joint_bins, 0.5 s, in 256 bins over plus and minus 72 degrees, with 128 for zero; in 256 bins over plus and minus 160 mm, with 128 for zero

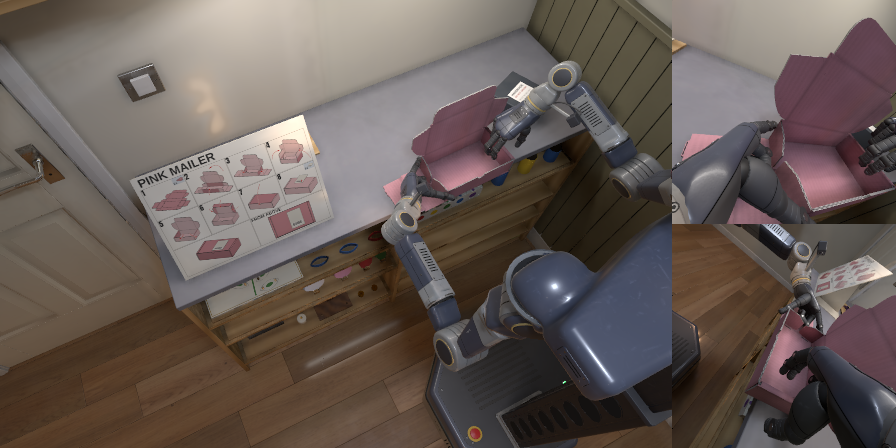R joints 25 45 -36 75 60 -99 -66, 514 -135 903, 0 -4 -100, 5 100 -4, 63, tips 15 7 124, 23 85 125, 7 85 125, -10 41 68, -22 40 57. L joints 50 15 -51 84 69 -53 10, 525 72 869, 1 -90 -44, -100 -4 6, 90, tips 21 21 120, 25 -129 112, 5 -40 64, -10 -37 59, -20 -37 53. Torso joints 591. Base. Camera -21 584 1961, 44 -17 -88, -43 -90 -4

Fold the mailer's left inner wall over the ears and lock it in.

129 128 131 134 129 126 135 170 128 128 128 128 128 128 128 128 128 128 127 128 128 128 129 128 128 128 128 128 128 128 231 130 128 127 128 128 128 128 128 128 128 128 128 128 127 129 128 128 128 128
